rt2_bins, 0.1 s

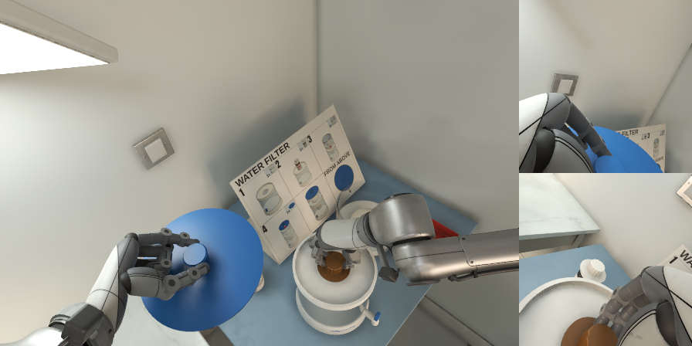R 614 -193 205, 0 -2 -100, 84 54 -1, 31, tips 15 27 134, 26 74 135, 6 73 135, -11 45 63. L 638 58 492, -7 -81 -59, -100 8 0, 14, tips 15 -29 133, 18 -71 135, 7 -49 68, -11 -46 60. Base. Camera 379 54 889, 61 -28 -74, -55 -83 -14

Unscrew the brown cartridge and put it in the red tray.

0 128 128 128 128 128 163 217 128 128 128 128 128 128 128 128 128 128 129 127 128 128 128 128 128 128 254 128 128 128 128 128 128 128 128 128 128 128 128 128 128 128
